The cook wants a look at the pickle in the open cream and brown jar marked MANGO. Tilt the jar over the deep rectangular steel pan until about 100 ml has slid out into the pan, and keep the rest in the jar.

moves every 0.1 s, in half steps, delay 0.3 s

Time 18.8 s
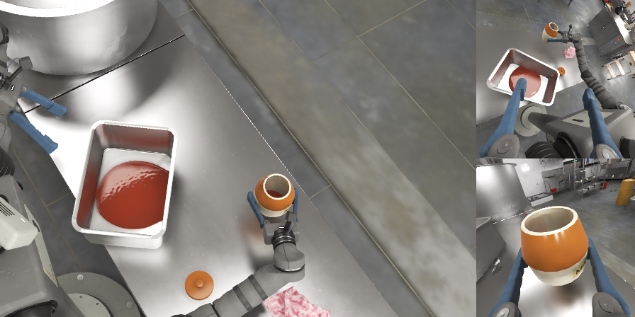C565 R555912411491534594600500510119e490901307 L414829414570567474503461408124e355841492

R500536500
R500522500
R500512500
R500506500500500500515
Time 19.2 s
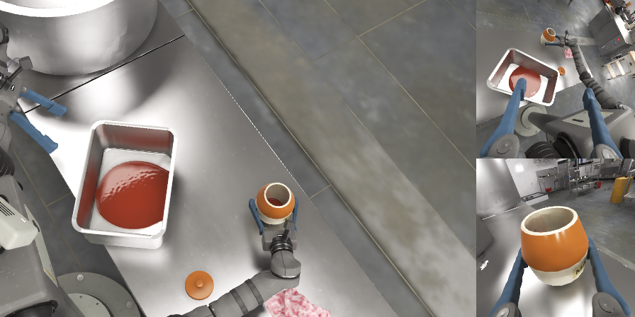C565 R557925410495534594600500506119e488904308 L414829414570567474503461408124e355841492

hold
hold
hold
hold
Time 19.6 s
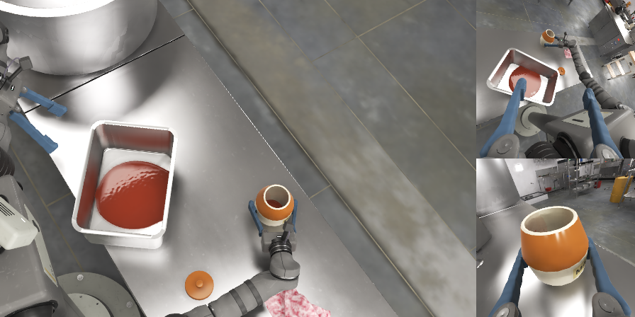C565 R557928410495534594600500506119e487905308 L414829414570567474503461408124e355841492

hold
hold
hold
hold
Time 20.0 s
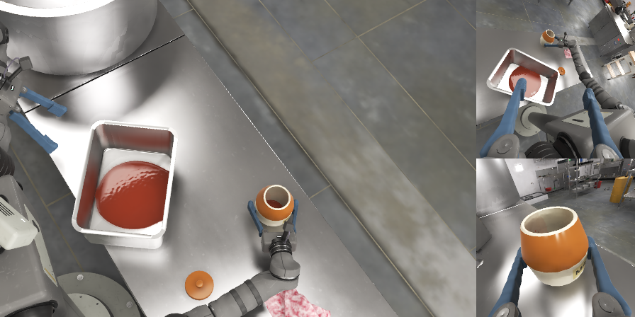C565 R557928410495534594600500506124e487904308 L414829414570567474503461408124e355841492

R499502498
hold
hold
hold
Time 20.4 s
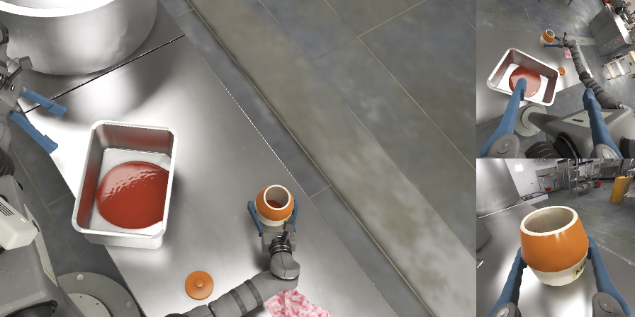C565 R557928410495534594600500506124e487904308 L414829414570567474503461408124e355841492

R500494482
R503486462
R504474429e496518447
R504466407
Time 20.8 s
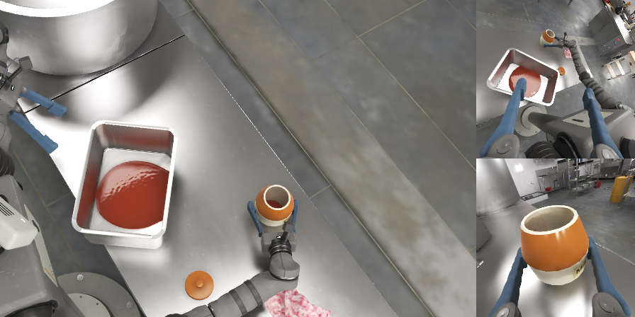C565 R557929410495534594600500506124e487905308 L414829414570567474503461408124e355841492

R507458391
R509454384
R517444388
R522438394
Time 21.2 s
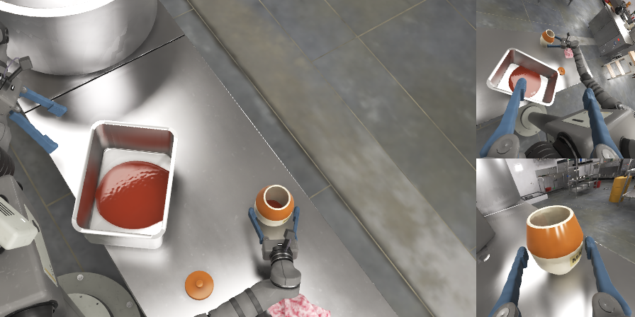C565 R557926402495534594600500505124e487907302 L414829414570567474503461408124e355841492

R529434409
R530438426
R522454451
hold
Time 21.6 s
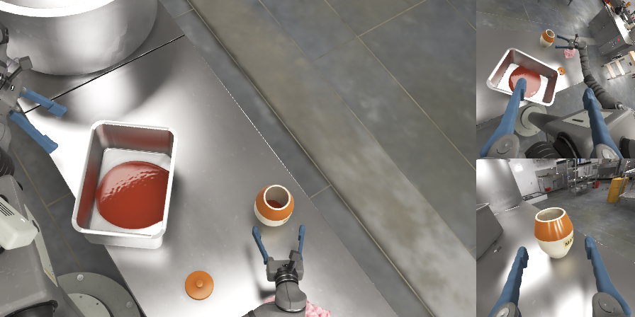C565 R560918385495534594600500505124e488907289 L414829414570567474503461408124e355841492

hold
hold
hold
hold
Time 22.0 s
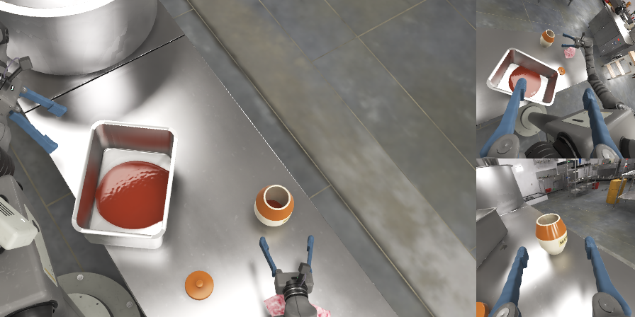C565 R564910376495534594600500505124e491902283 L414829414570567474503461408124e355841492

hold
hold
hold
hold
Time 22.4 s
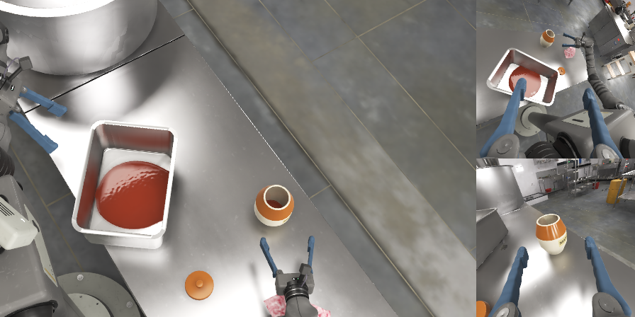C565 R564910375495534594600500506124e491902283 L414829414570567474503461408124e355841492

hold
hold
hold
hold
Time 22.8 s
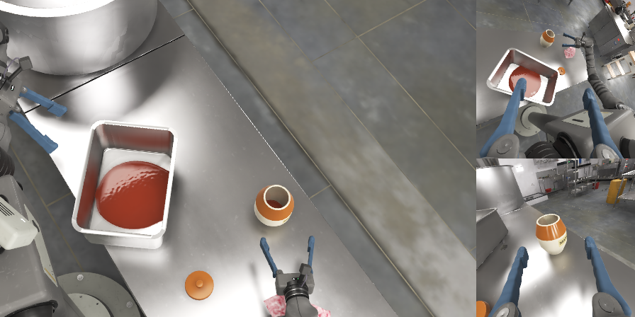C565 R564909375495534594600500506124e491902283 L414829414570567474503461408124e355841492

hold
hold
hold
hold
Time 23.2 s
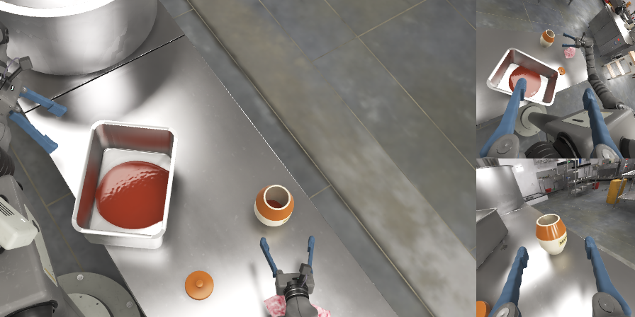C565 R564909375495534594600500506124e491902283 L414829414570567474503461408124e355841492

hold
hold
hold
hold
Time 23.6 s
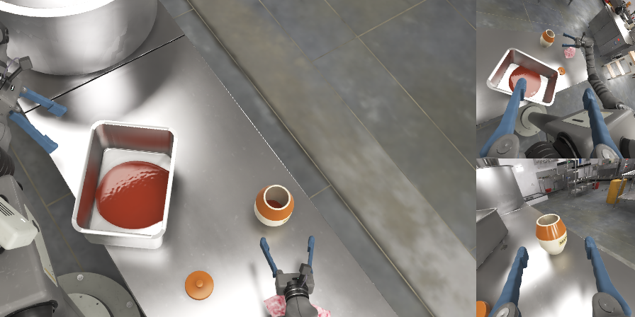C565 R564910375495534594600500506124e491902283 L414829414570567474503461408124e355841492

hold
hold
hold
hold
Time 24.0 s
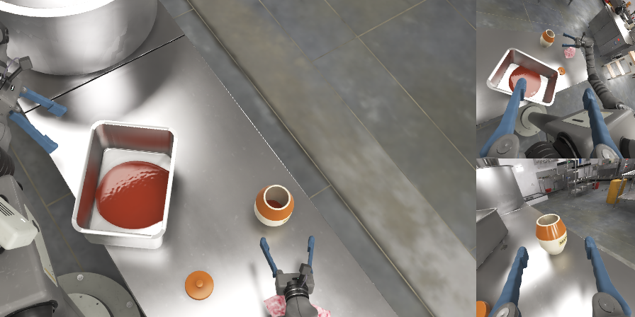C565 R564910375495534594600500506124e491902283 L414829414570567474503461408124e355841492

done
